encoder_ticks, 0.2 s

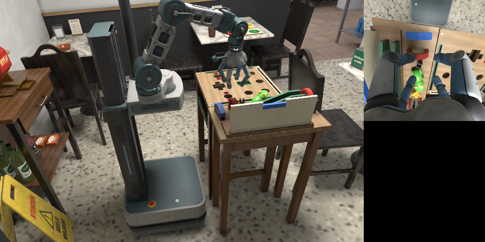R joints 106 -114 22 96 -8 62 -38, 411 -80 176, 1 7 -100, 61 79 6, 68, tips 0 -43 158, 44 0 158, 0 44 158, -44 0 158. Torso joints 594. Base. Camera 71 -1176 761, 6 81 -58, 99 -12 -6
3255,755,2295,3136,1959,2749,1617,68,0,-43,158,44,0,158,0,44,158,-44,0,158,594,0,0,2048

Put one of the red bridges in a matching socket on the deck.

3267,736,2337,3162,2030,2691,1590,62,0,-40,157,41,0,157,0,41,157,-41,0,157,595,0,0,2048
